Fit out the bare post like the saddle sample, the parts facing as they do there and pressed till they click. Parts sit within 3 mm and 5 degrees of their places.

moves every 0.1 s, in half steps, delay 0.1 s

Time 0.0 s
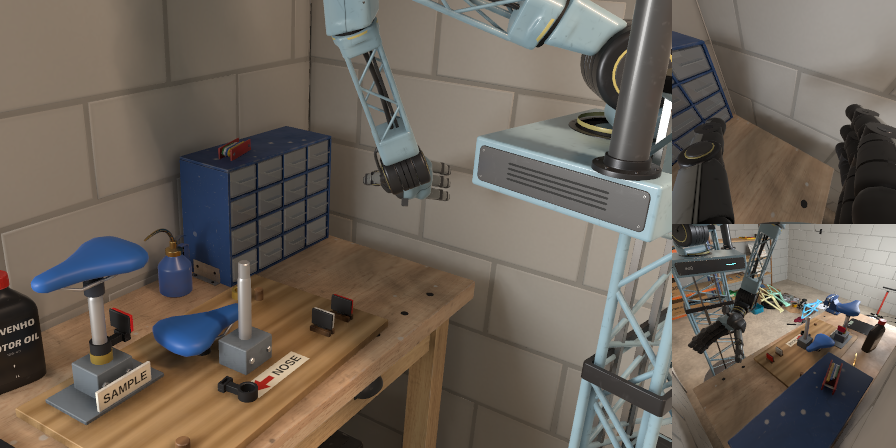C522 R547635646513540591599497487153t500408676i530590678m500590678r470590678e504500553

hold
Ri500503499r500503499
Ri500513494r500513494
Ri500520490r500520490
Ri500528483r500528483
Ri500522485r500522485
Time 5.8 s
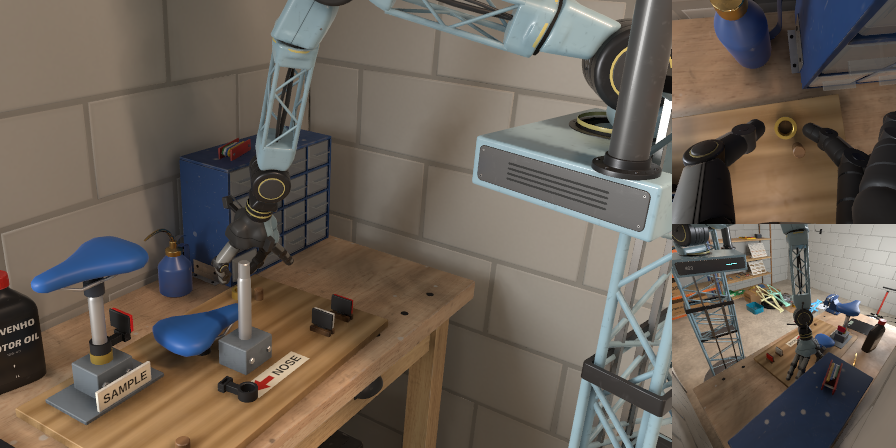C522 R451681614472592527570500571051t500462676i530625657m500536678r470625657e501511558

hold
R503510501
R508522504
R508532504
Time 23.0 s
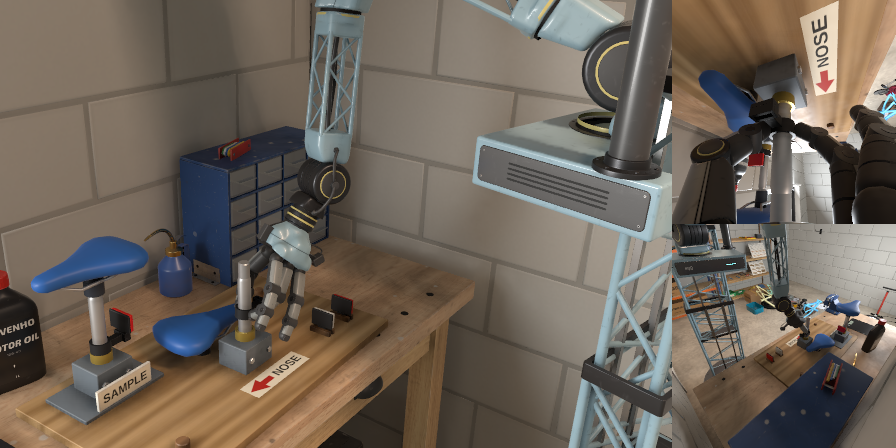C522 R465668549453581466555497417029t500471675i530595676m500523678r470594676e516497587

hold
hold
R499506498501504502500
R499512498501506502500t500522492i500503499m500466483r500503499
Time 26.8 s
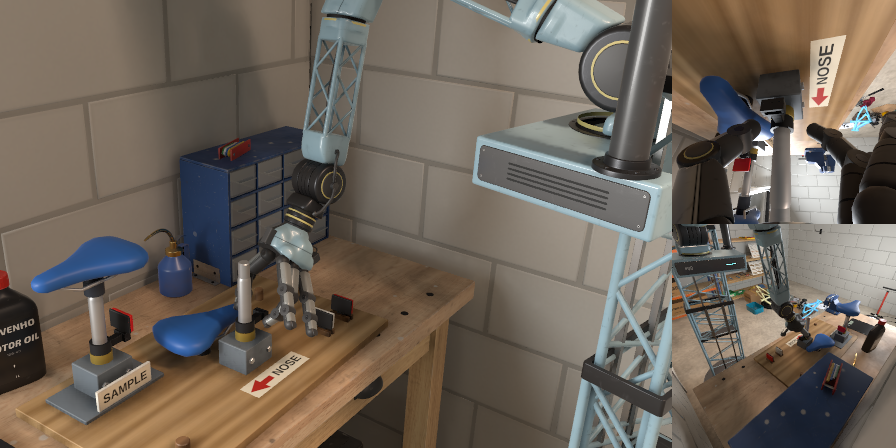C522 R467670553461581456573498431063t500456676i530624658m500542678r470622660e523503604

R504490511502478499500
R504490511501476497500
R506490511501470497500
R508488516502460499500
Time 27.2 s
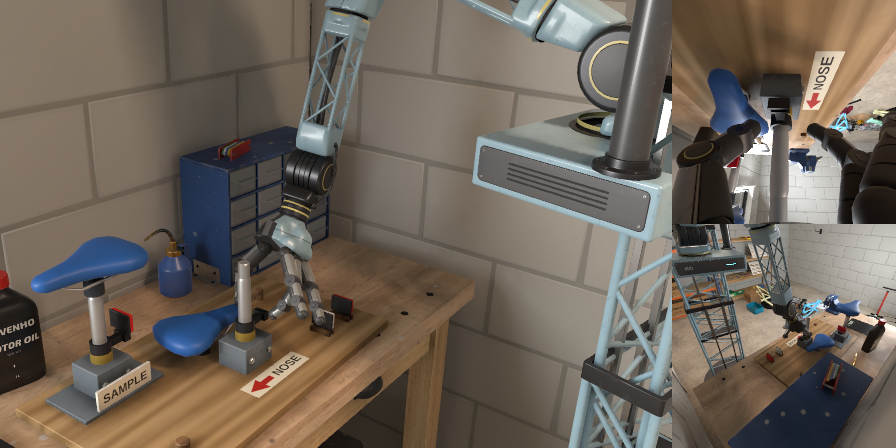C522 R468668556470582451584498445063t500456676i530624657m500542678r470622659e522500601

R510484522502450499500
R512480527505438496500
R514480531507430497500
R516482532509426496500
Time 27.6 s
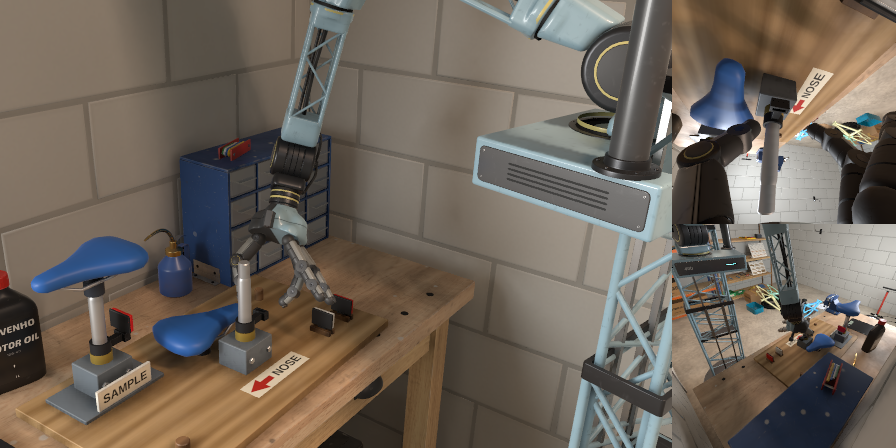C522 R471665560488583445597498476063t500456676i530624657m500542678r470622659e516498589

R518484536510424498500
R520488535511424500500
R522492535514424503500
R523496532515426505500
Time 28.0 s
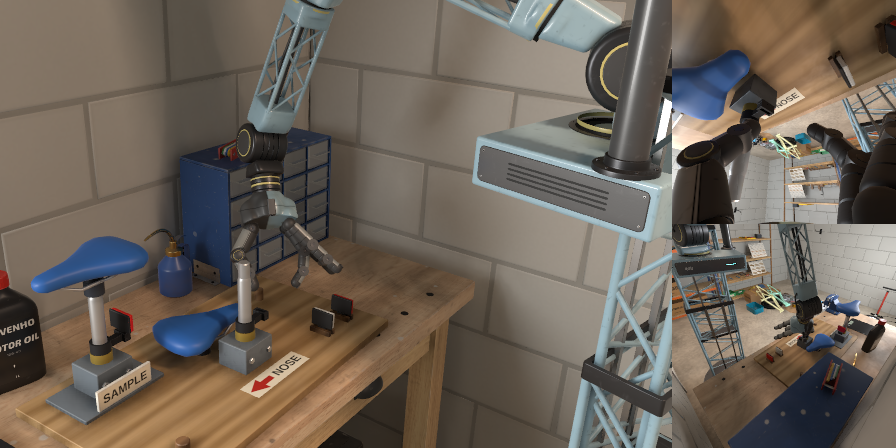C522 R476661569520587455593497536063t500456676i530624657m500542678r470622659e510498574

R525498531516426509500
R526502531515426511500
R528504530514426516500
R531508527513426519500
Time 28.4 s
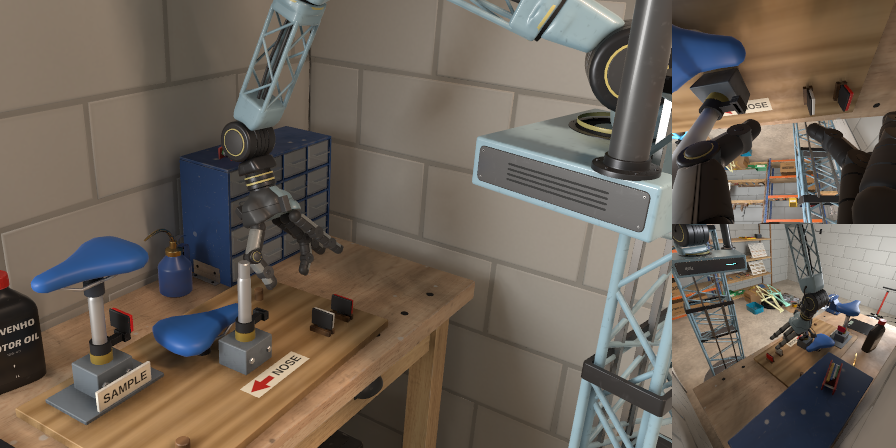C522 R481661576531592476567497574063t500456676i530624657m500542678r470622659e509495567

R533512526512426521500
R535514525509428524500
R535516525506428528500
R540518526504430528500
